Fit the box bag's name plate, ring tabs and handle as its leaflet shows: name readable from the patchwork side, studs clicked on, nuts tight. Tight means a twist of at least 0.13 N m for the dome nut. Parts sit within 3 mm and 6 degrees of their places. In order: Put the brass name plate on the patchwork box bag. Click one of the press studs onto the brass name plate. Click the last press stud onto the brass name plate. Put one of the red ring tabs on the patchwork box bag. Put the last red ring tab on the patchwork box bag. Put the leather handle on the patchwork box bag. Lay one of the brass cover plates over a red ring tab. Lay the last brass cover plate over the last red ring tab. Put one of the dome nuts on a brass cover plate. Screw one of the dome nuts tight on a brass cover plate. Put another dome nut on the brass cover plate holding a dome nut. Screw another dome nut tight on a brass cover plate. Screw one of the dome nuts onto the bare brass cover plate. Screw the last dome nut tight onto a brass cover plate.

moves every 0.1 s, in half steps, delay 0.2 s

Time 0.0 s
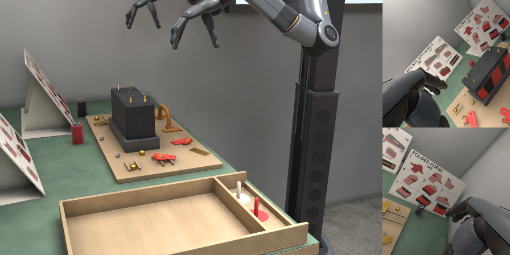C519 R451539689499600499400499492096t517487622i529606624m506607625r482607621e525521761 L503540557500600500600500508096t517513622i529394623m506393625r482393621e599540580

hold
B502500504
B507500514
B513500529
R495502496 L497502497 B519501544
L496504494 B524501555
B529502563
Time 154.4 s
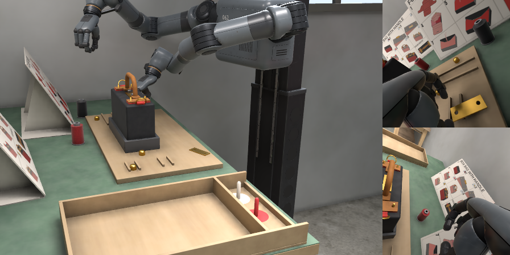C519 R407559636500600500469500405009t517529607i525564609m506544575r487540567e455547730 L448618654501600491572505569022t518480608i526427609m506456575r487460567e512543602

L496508494513498499500
L499510497
L500512500
L501510503
L500510500
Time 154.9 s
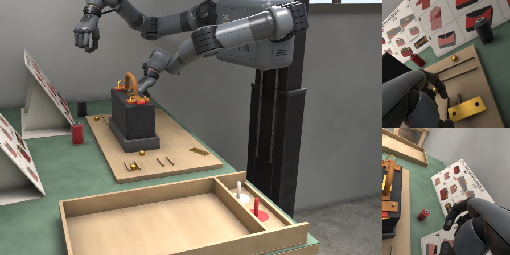C519 R407559636500600500469500405009t517529607i525564609m506544575r487540567e455547730 L448620654502600500571499570022t518480608i526427609m506456575r487460567e513544599

L501510498
L501512498
L500512500
L500508500
L502504501
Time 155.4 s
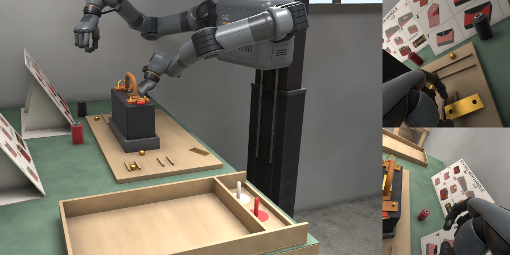C519 R407559636500600500469500405009t517529607i525564609m506544575r487540567e455547730 L448623654502600500571499570022t518480608i526427609m506456575r487460567e513546599

L502502501
hold
L500500500t500498500i500502500
Lt500495500i500505500
hold
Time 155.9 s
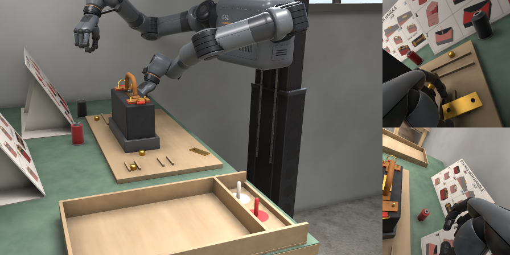C519 R407559636500600500469500405009t517529607i525564609m506544575r487540567e455547730 L448624654502600500571499570022t518480608i526427609m506456575r487460567e513547600

Li500505500
Li500505500
Lt500499500i500505500
Lt500498500i500505500
Lt500497500i500505500
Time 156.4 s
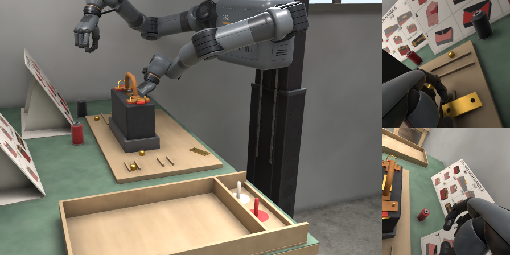C519 R407559636500600500469500405009t517529607i525564609m506544575r487540567e455547730 L448624654502600500571499570013t518475608i526434609m506456575r487460567e513547600

Lt500496500i500505500
Lt500499499i500502499
Lt500496498i499505497m500500498r500500498
Lt501492496i500508495m500500497r500500497
Lt501491496
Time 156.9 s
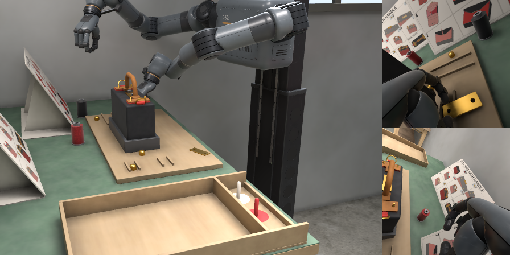C519 R407559636500600500469500405009t517529607i525564609m506544575r487540567e455547730 L448624654502600500571499570010t517474608i525438609m506456575r487460567e513547600

Lt501490496i499510495m500500497r500500497
Lm500500497r500500497
Lm500500497
Lm500500497r500500497
R499500502500498500500
R492498523500482500500 L500494500m500500497r500500497
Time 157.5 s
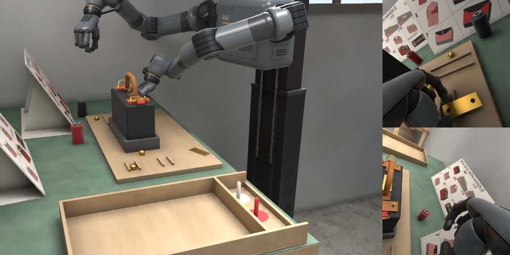C519 R407559636500600500469500405009t517529607i525564609m506544575r487540567e455547730 L448624654502600500571499570010t517473608i525438609m506456570r487460562e513547600

R484496545500464500500 L500486500
R478496558500450500500 L498468495502508501500m500500497r500499498
R476498564500444500500 L496448489502518501500
R471500573500460500500 L494428480503536499500e500448441
R472500577500482500500 L492414474504554500500m500499498r500499499e510434419
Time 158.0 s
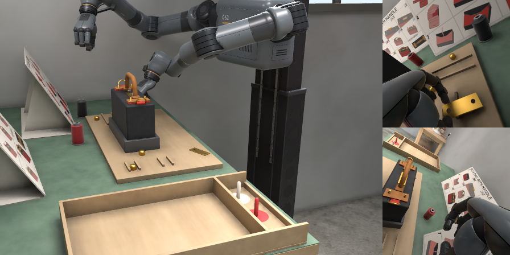C519 R404558644500600500492500400009t517529607i525564609m506544575r487540567e456546731 L447621654501600500573499568010t517473608i525438609m506456566r487459558e513545598

R482498553 L491412472504562502500e523440411
R495498520 L491420472504564502500e527446420
R499500502503500499500e500498500 L489426471504566500500e533450427
Re497500497 L489428471505566498500e535454437
L490430474505566498500e536452446
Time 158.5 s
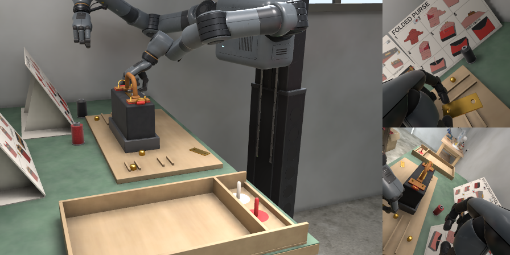C519 R399558659500600499511499401009t517529607i525564609m506544575r487540567e457544734 L445599647501600502596498526010t517473608i525438609m506455563r487458557e517530577

L489430475505566498500
L488430473503566497500
L487432466504564495500
L482442452504564495500
L474458440504564495500
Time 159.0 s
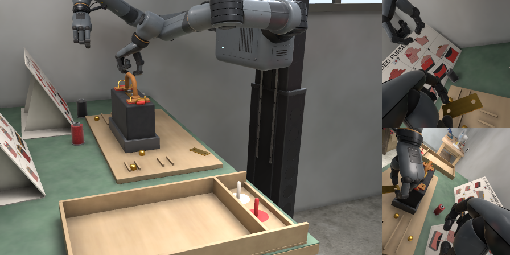C519 R399558659500600500512500401009t517529607i525564609m506544575r487540567e457545733 L443580640505600504593496464010t517473608i525438609m506455563r487458557e526517565

L471492428504562495500
L470526425502558495500
L477544435502540495500
L482546452501518498500
L490528474
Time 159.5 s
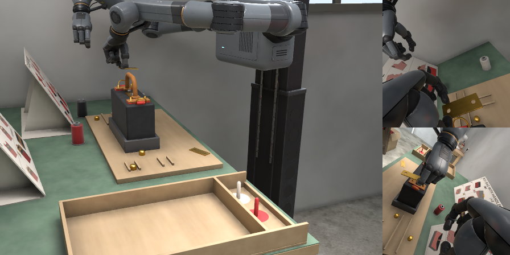C519 R399558659500600500512500401009t517529607i525564609m506544575r487540567e457545733 L436574623511599502558496419010t517473608i525438609m506455563r487458557e524524566

L498508490
hold
hold
L505506489501496498500
L508512477503492497500
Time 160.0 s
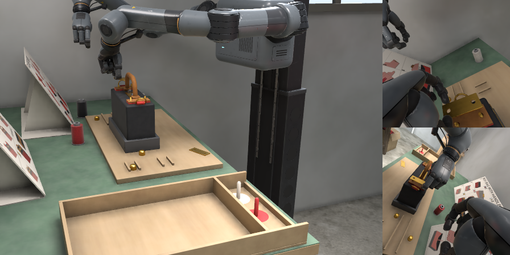C519 R399558659500600500512500401009t517529607i525564609m506544575r487540567e457545733 L434580616512599502551496414010t517473608i525438609m506455563r487458557e523528568

L507514479
L505512489
L502508496500498500500
hold
Lt502490496r500499500
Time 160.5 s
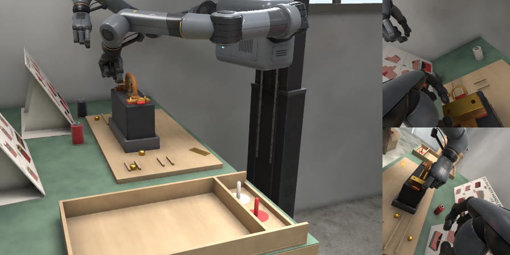C519 R399558659500600500512500401009t517529607i525564609m506544575r487540567e457545733 L435583612513599504554496416010t517473608i525438609m506455563r487458557e525530565

hold
hold
hold
L503500499503502499500e497496503
L503500499507504494500
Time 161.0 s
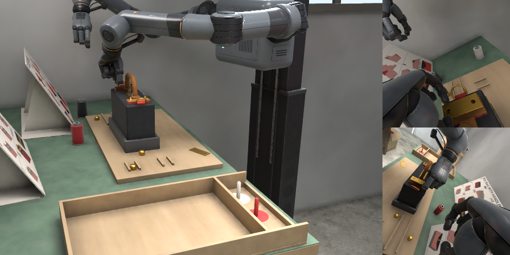C519 R399558659500600500512500401009t517529607i525564609m506544575r487540567e457545733 L435583612513599504555496416010t517473608i525438609m506455563r486457557e525530565

L501502498507504494500
L500506500
L500508500
L500510500
L502510501
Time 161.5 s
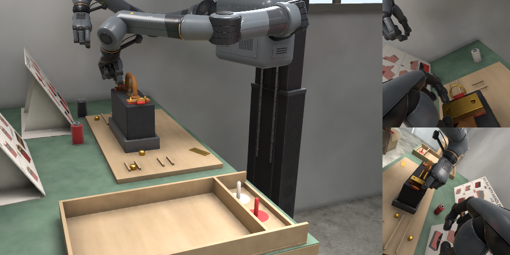C519 R399559659500600500512500401009t517529607i525564609m506544575r487540567e457544734 L435584612516598507553498415010t517473609i525438609m506455563r486457557e524531566

L502510501
L501510498
L501510498
L500506500
L500498500
